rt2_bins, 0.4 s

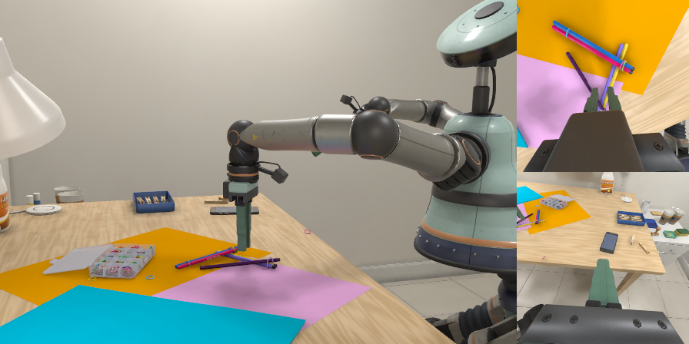R 489 -45 172, 59 60 -54, 71 -70 -1, 0. L 413 480 46, 0 0 -100, 23 -97 0, 17. Camera -229 1531 417, 49 -85 -17, -87 -50 0

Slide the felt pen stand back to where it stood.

0 128 128 128 128 128 128 253 120 139 128 128 128 181 202
